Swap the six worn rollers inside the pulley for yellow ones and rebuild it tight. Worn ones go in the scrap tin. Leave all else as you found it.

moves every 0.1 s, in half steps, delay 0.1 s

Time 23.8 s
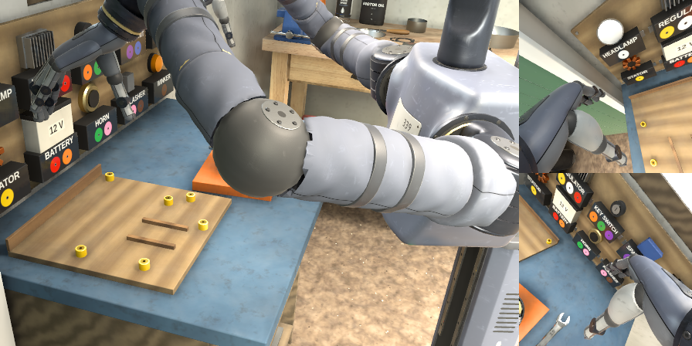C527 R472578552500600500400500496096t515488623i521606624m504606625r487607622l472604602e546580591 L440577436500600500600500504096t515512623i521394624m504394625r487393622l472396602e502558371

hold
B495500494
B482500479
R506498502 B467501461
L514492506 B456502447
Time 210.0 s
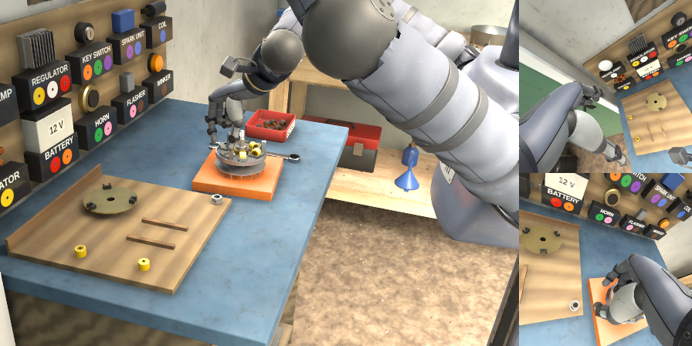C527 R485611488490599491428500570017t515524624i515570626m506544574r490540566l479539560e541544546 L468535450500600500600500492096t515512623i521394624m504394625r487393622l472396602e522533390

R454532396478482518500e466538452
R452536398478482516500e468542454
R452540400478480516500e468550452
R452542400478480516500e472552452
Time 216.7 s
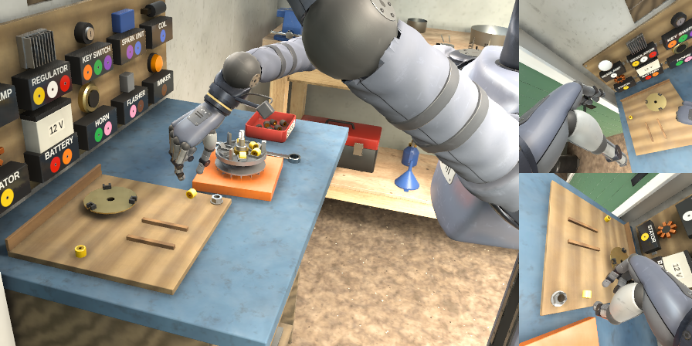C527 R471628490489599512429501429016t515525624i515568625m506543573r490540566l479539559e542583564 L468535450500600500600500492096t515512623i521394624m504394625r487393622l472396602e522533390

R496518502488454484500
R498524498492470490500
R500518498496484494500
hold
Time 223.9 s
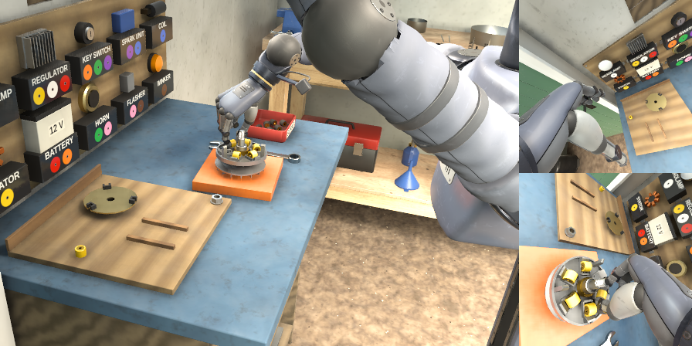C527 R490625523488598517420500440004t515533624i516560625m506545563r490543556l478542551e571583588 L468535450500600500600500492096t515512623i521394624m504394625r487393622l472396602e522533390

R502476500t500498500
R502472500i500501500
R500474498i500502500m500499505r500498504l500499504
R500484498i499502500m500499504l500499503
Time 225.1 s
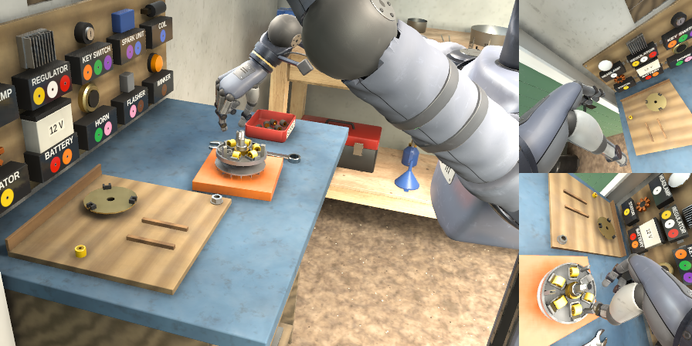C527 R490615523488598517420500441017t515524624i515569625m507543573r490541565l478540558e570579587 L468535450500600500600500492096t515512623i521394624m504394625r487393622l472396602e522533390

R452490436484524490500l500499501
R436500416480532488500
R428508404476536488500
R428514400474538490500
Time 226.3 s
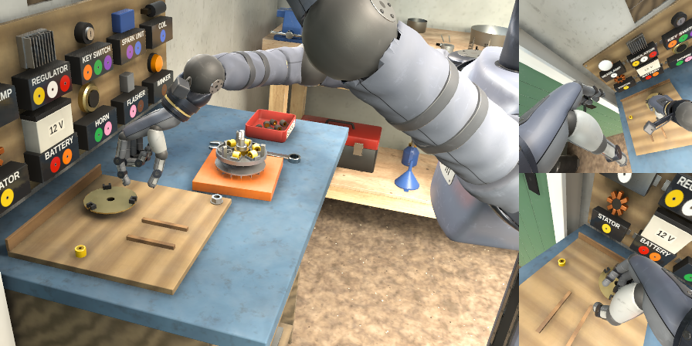C527 R448622464497593464401501513018t515524624i515570625m507544574r490540566l478539559e530585541 L468535450500600500600500492096t515512623i521394624m504394625r487393622l472396602e523534390

R436540406474536508500e484522390
R444544414476534510500e490514392
R458544436482526508500e498514412
R470536460490516506500
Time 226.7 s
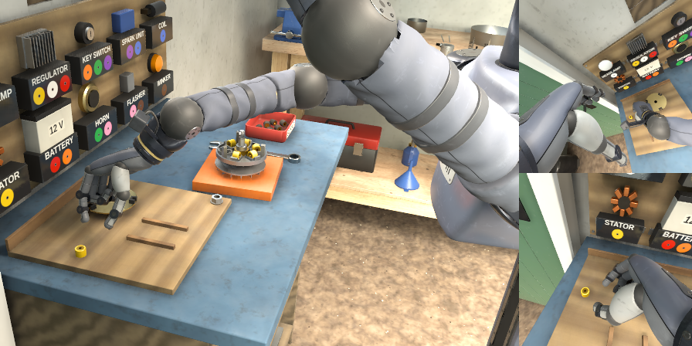C527 R435631444481585451407501537018t515523624i515570625m507544574r490540566l478539559e526590517 L468535450500600500600500492096t515512623i521394624m504394625r487393622l472396602e522533390

R486522484496508504500
hold
R500500502
hold
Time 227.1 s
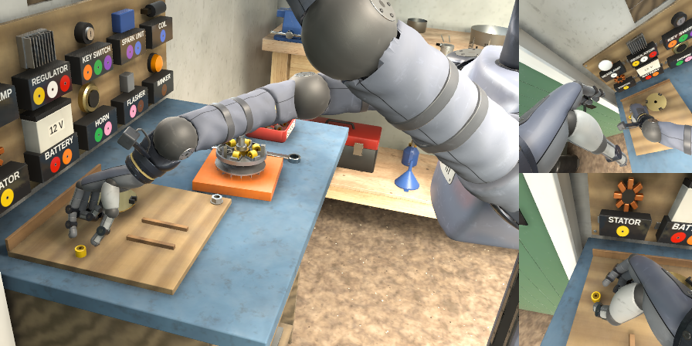C527 R432634441477583449409500542018t515523624i515570625m507544574r490540566l478539559e527592509 L468535450500600500600500492096t515512623i521394624m504394625r487393622l472396602e522533390

R498502498t500503500i500496500
R494516490498500500500t500504500i500495500
R492528484t500504500i500495500
R494524486t500503500i500495500
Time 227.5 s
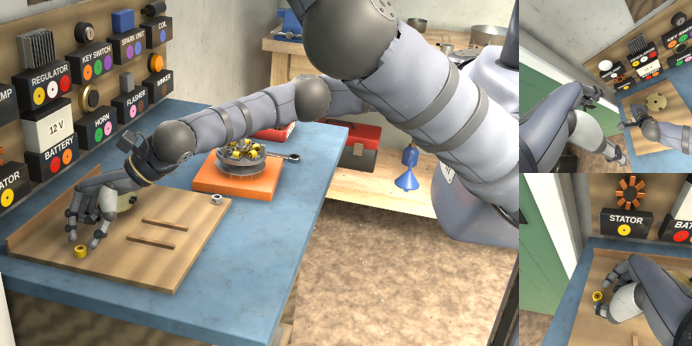C527 R431637439477583449409501541013t515527624i515566625m507544574r490540566l478539559e527593507 L468535450500600500600500492096t515512623i521394624m504394625r487393622l472396602e522533390

R498512494500500502500t500503500i500495500
Rt500503500i500495500
Rt500503500i501495500
Rt500504500i501494500
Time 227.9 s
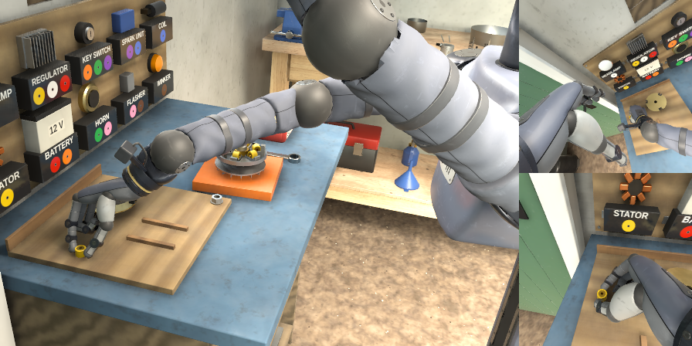C527 R431639438477583449409500541008t515529624i515561626m507544574r490540566l478539559e527594504 L468535450500600500600500492096t515512623i521394624m504394625r487393622l472396602e522533390

Rt500503499i501495498
Rt500508498i501492497m500500497r500501498l501501498
Rt501513496i502488495r500500497
Ri502489496m500500497r500500497l501500497
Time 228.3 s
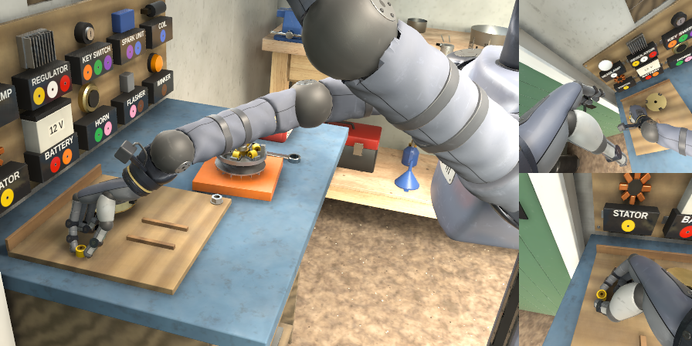C527 R431639438477583449409500541006t516530624i516559625m507544573r490540565l479539559e527594504 L468535450500600500600500492096t515512623i521394624m504394625r487393622l472396602e522533390

R500498502t501513496i502488496m500500497r500500497l500500498
R504488506504500498500t500509498i501492498m500500497r500500497l500500498
R510474514510500496500t500505499i500495499m500500497r500500497l500500498
R524468532522500490500m500500497l500501498
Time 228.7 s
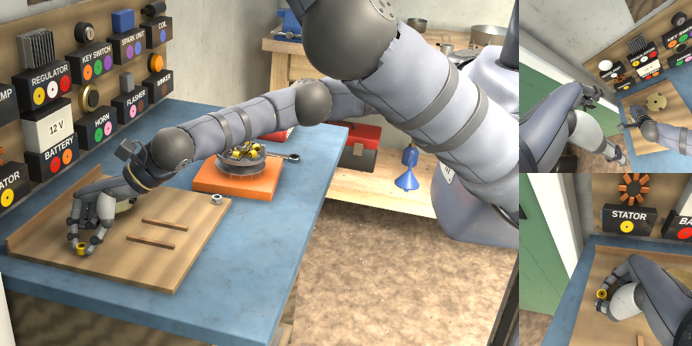C527 R431638439477584450409500541006t515531624i516559626m507544569r490540561l479540555e527594504 L468535450500600500600500492096t515512623i521394624m504394625r487393622l472396602e522533390

R536470552536500484500t501506499i501494498m500500497r500501498l500501498
R546476568548500478500t501508498i501492497l500501498e492452522
R554482576556500474500t501509498i501491497m500501498r500501498l500501498e498450520
R558490580558500472500t501511497i501490497m500501498e498458512
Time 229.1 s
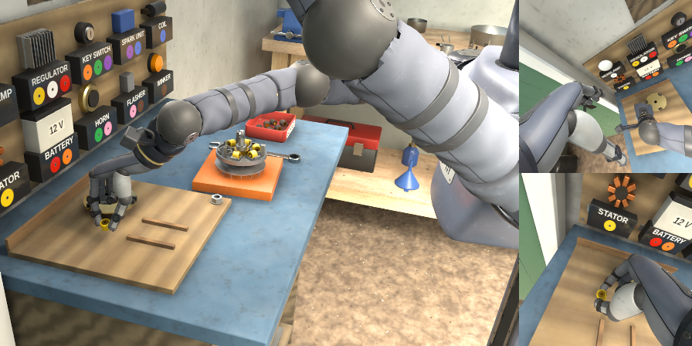C527 R440633452489596476409500542006t516530624i516559625m507544565r490541559l478541553e526586510 L468535450500600500600500492096t515512623i521394624m504394625r487393622l472396602e522533390

R560496582560500472500t501512497i502489497r499501498e498470506
R558502584560500472500t501513496i502488496l500500499e500484504
R558506582560500472500m500500499r500501499e500496502
R554512578556500474500r500502499e500502502
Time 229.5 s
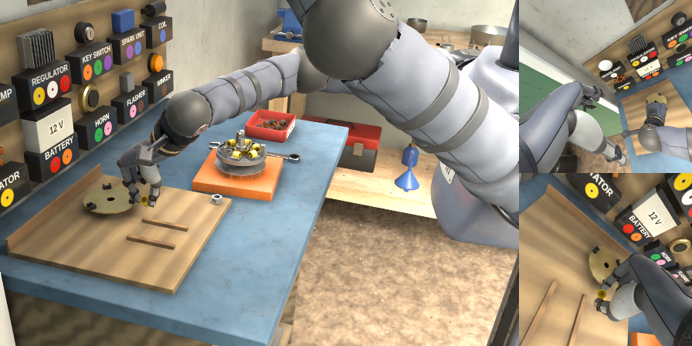C527 R453632471508598518409500542006t516531624i516559626m507545564r490542557l478542551e525580513 L468535450500600500600500492096t515512623i521394624m504394625r487393622l472396602e522533390

R550518570552500476500e500514500
R542524560544500480500e500526502
R534526546534500484500
R522526532522500488500t501511497i502490496
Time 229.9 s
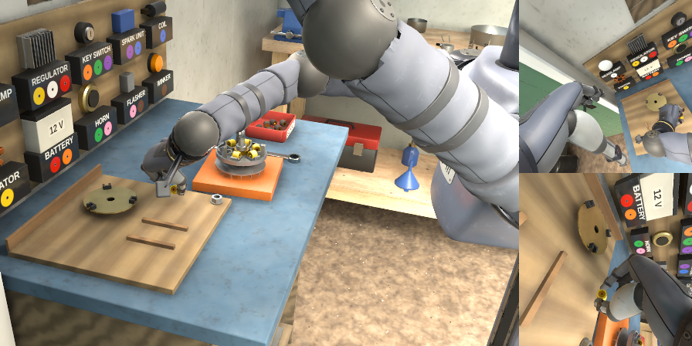C527 R464636486522584550409499542006t516531624i516558626m507545563r490543556l478542551e526582514 L468535450500600500600500492096t515512623i521394624m504394625r487393622l472396602e522533390

R512524518512500492500t501507498i501494498
R506516508506500496500t500505499i500495499m500500501r500499501l501500501e502518500
Rm500499502r500499502
Rt500507499i501493498
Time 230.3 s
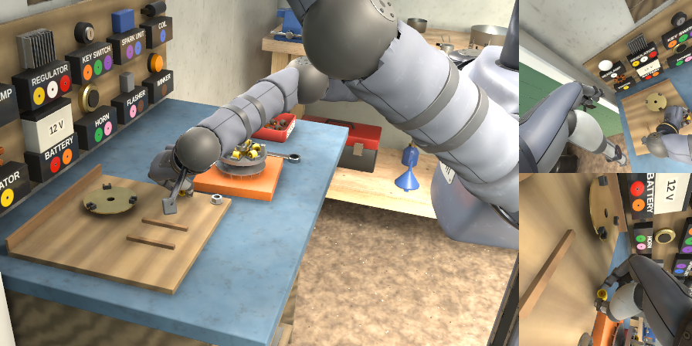C527 R466639489526578557409500541006t515531624i516560626m507545564r490543557l478541551e526586514 L468535450500600500600500492096t515512623i521394624m504394625r487393622l472396602e522533390

Rt501508498i501491497
Rt501507498i501493497m500501499r500500499
Rt500502499i500498499m500500499
R500502500500498500500t500499500i500501500r500500499
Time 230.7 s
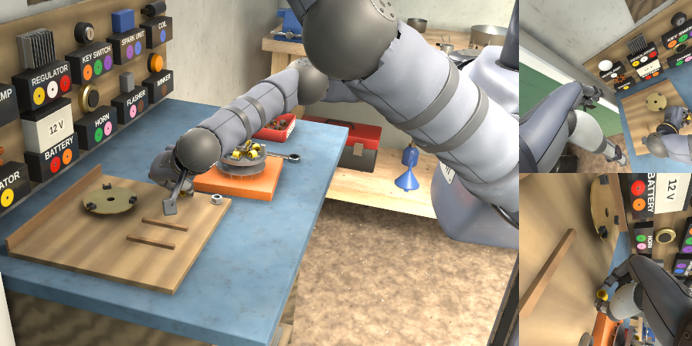C527 R466639489526578557409500542006t515531624i516559626m507544565r490542558l479541552e526587514 L468535450500600500600500492096t515512623i521394624m504394625r487393622l472396602e522533390

R500500500t500498500i500503501r500500501
R500496500t500497500i499504500
R500484500496496502500t500496500i499505500m500500501
R500470502492486504500t500495500i499508500m500501504r500498503l500499501
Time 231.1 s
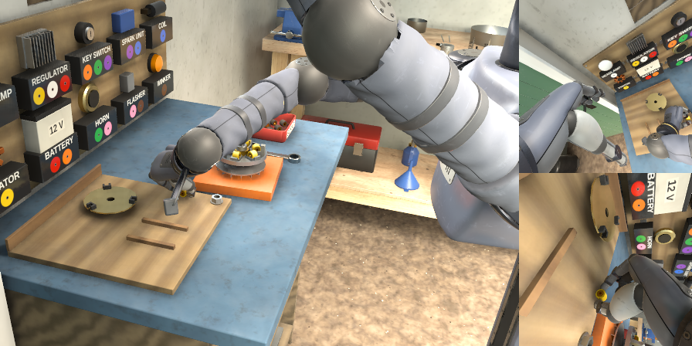C527 R466639489526578557409500540011t515527624i515562626m507544564r490542558l479541552e526586514 L468535450500600500600500492096t515512623i521394624m504394625r487393622l472396602e522533390

R502466502486468504500t500498500i500506500m500500504r500498504l501497503
R506468504480452504500i500503500r500499502l500498505
R506472506474442504500t500501500m499498505r500500502
R506478506472436502500r500500502l500500503e530484618
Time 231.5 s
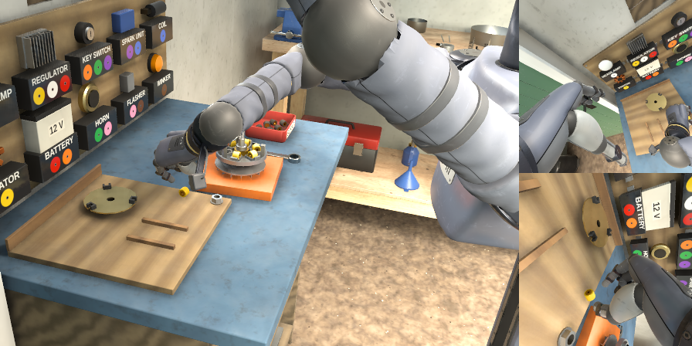C527 R466632490508585552401500514017t515524624i515569626m507544568r490541561l479539556e527582528 L468535450500600500600500492096t515512623i521394624m504394625r487393622l472396602e522533390

R506482506470434498500
R506486506470434494500m500500502r500500502l501500502
R504490506472432490500m500501502r500500502
R500492508472432488500r500500502l500500501
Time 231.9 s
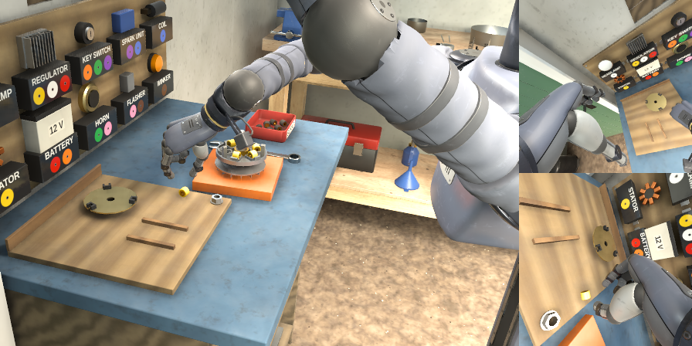C527 R467629490490593535404500472015t515525624i515569626m506542572r490541563l479539558e534581551 L468535450500600500600500492096t515512623i521394624m504394625r487393622l472396602e522534390

R498496508474434484500r500500502
R496502508476434482500m500501501
R496506506480436480500
R496512504482442480500
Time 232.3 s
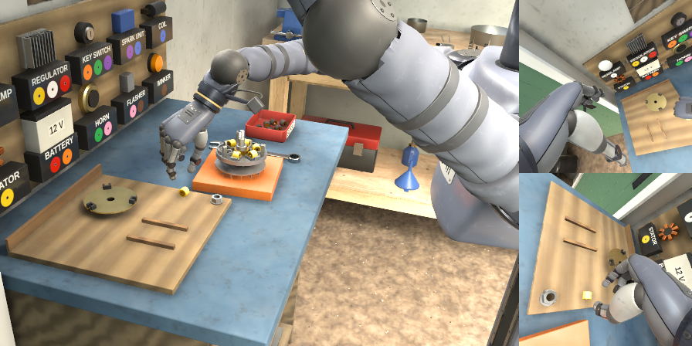C527 R467629491490599509433501426016t515525624i515569626m506543574r490540566l479539559e541585562 L468535450500600500600500492096t515512623i521394624m504394625r487393622l472396602e522533390

R496518500486456484500
R498522500492470490500
R500516500496484496500
hold
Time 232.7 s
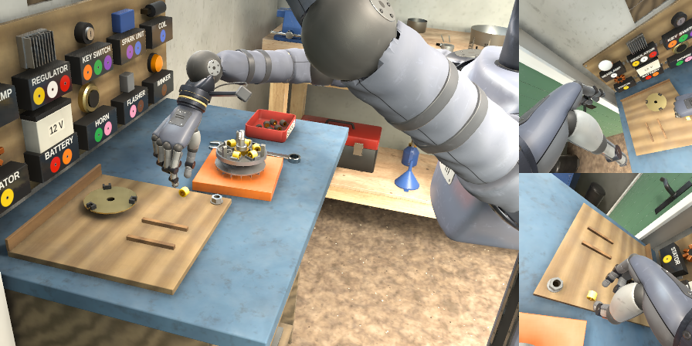C527 R466632491499600499457499410016t515525624i515569626m506544574r490540566l479539559e539591559 L468535450500600500600500492096t515512623i521394624m504394625r487393622l472396602e522533390

hold
hold
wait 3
R500500502502500500500
hold
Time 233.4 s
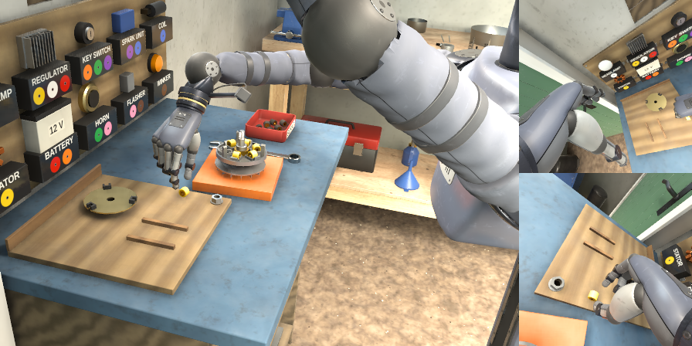C527 R466633491499600499458499409016t515525624i515569626m506544574r490540566l479539559e539591558 L468535450500600500600500492096t515512623i521394624m504394625r487393622l472396602e522533390

hold
hold
R506516496500498498500t500505500i500493500
R512530494e502506502
R510528496i500493499e502508502
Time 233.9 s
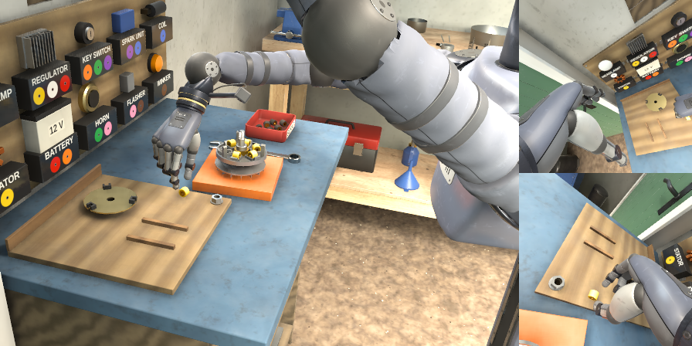C527 R467634491500600500459500409014t515526624i515567626m506544574r490540566l479539559e539592558 L468535450500600500600500492096t515512623i521394624m504394625r487393622l472396602e522533390

R504514500t500504500i501493499e500506500
Ri501494500
Rt500504500
Rt500501500i500499500
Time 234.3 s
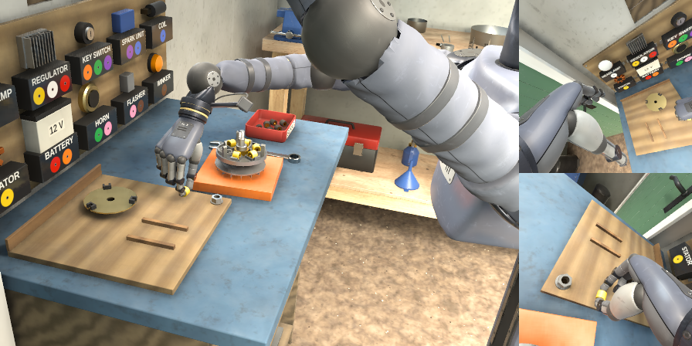C527 R468638490500600500459500409005t515531624i516559626m506544574r490540566l479539559e540593559 L468535450500600500600500492096t515512623i521394624m504394625r487393622l472396602e522533390

R500498500t501506498i501494497m500500499r500500499l500500499
R504486506498496500500t501511497i502490496m500500497r500500497l501500497
R510470514496490502500t501513496i502489496
R520452528494482504500i502489496m500500497r500500497l501501497
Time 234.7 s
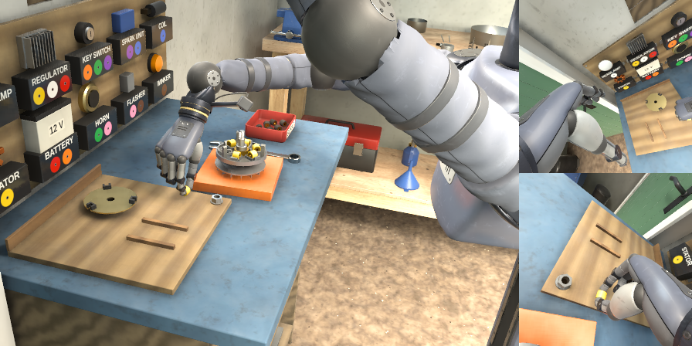C527 R468637490500600499460499408003t515532624i516557625m506544573r490540565l479539558e540593559 L468535450500600500600500492096t515512623i521394624m504394625r487393622l472396602e522533390

R530442542490472506500i501488496m500500497r500500497
R542432560484462508500m500500497r500500497l500500498
R548430572480454506500m500500497r500500497l500500498
R552438578478450504500e532496536
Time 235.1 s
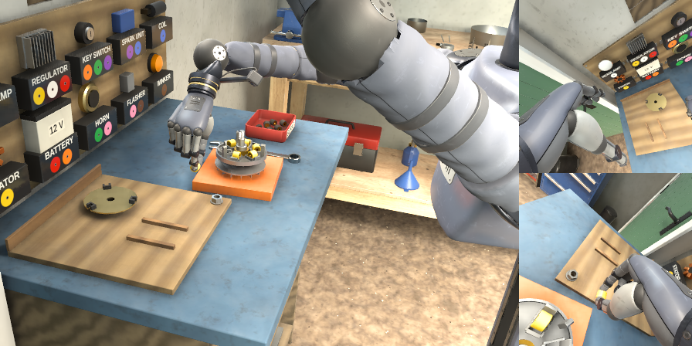C527 R474625499496600491479491403002t515533624i516557625m506544569r490540561l479540555e545592566 L468535450500600500600500492096t515512623i521394624m504394625r487393622l472396602e522533390

R552452576478450504500m500500497r500501497l500501498e524494528
R544476564482458502500
R534504550486468500500m500500497l500501498
R520530530492480498500m500500497r499501498
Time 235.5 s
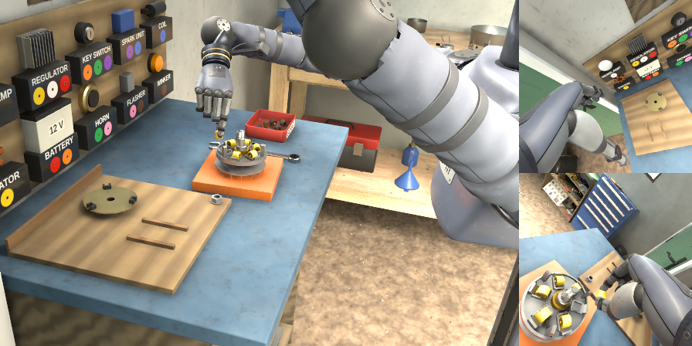C527 R485615514498597476513476404002t515533624i516557625m506544566r490541558l479540552e551591572 L468535450500600500600500492096t515512623i521394624m504394625r487393622l472396602e522533390

R508542512
R502530500
hold
hold
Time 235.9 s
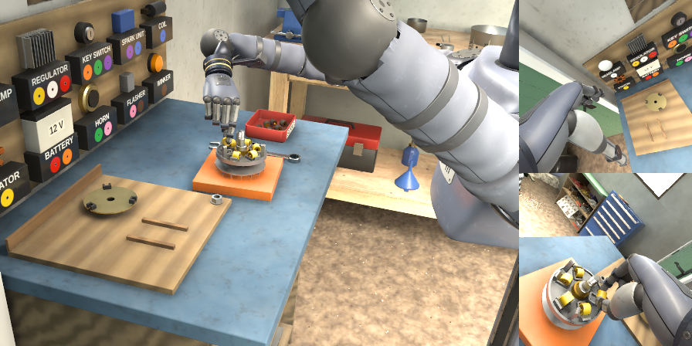C527 R488621517501596472521472406002t515533624i516557625m507544563r490542556l478541551e552595573 L468535450500600500600500492096t515512623i521394624m504394625r487393622l472396602e522533390

hold
R502508500498502504500
R504514498498502510500
R504514498498502508500
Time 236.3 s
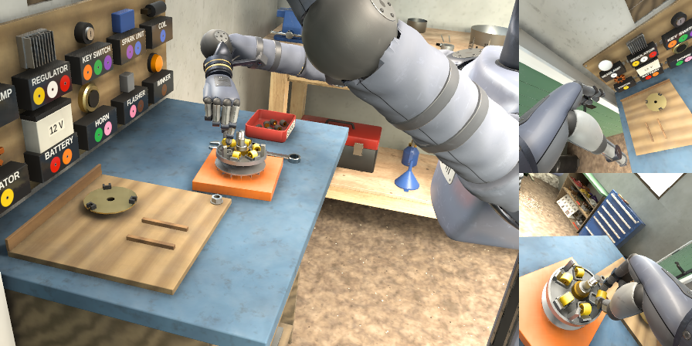C527 R488622517500596472521472406002t515533624i516557625m507544563r490542556l478541551e553596573 L468535450500600500600500492096t515512623i521394624m504394625r487393622l472396602e522533390

R502510500500502504500
R500504502504504502500
R500502500508506502500
R500500496522506504500
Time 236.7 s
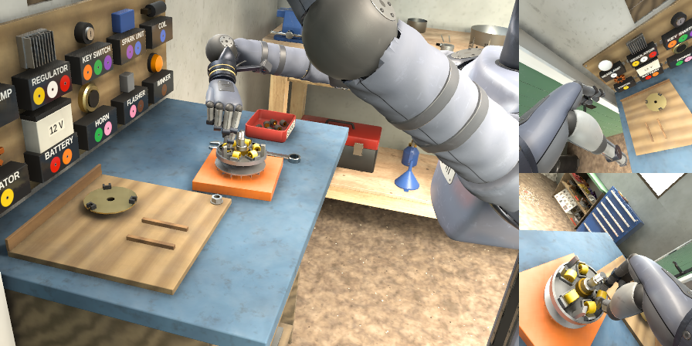C527 R488624517496596471521473406002t515533624i516557625m507544563r490542556l478541551e555597575 L468535450500600500600500492096t515512623i521394624m504394625r487393622l472396602e522533390

R502502494534502506500
R502502492532498508500
R502504492526496506500e490476496
hold
